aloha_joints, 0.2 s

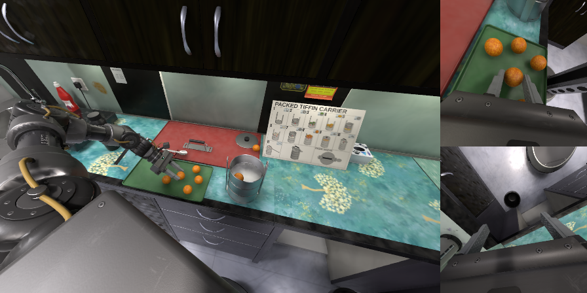R joints -4 132 -6 119 -58 31 128, 355 -523 327, 0 0 -100, 0 100 0, 110. L joints 72 81 -115 93 -23 38 -137, 395 454 39, 20 -72 -67, -92 -37 12, 39. Torso joints 799. Base. Head 33 44. Camera 119 45 658, 61 39 -69, 54 -84 0
[1.263, 1.412, -2.001, 1.623, -0.406, 0.655, -2.385, 0.35, -0.078, 2.309, -0.099, 2.084, -1.005, 0.536, 2.235, 1.00, 0.799, 0.000, 0.000, 0.000, 0.570, 0.768]

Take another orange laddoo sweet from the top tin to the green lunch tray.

[1.251, 1.404, -2.002, 1.615, -0.392, 0.655, -2.384, 0.30, -0.078, 2.309, -0.100, 2.084, -1.005, 0.536, 2.235, 1.00, 0.799, 0.000, 0.000, 0.000, 0.570, 0.768]
